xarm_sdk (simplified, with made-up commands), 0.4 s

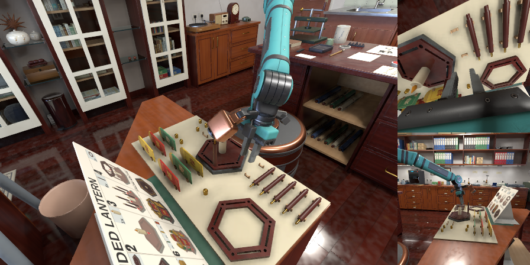R 749 265 104, 24 -10 -97, 34 94 -1, 28. Base. Camera 1198 474 546, -59 -55 -58, -65 76 -5
arm.set_servo_cartesian([749.3, 265.1, 104.5, -179.5, 15.1, 160.3])
arm.set_gripper_position(214)
base.move(0.0, 0.0, 0.0)

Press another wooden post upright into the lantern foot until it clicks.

arm.set_servo_cartesian([746.7, 294.0, 95.3, -180.1, -5.2, 163.7])
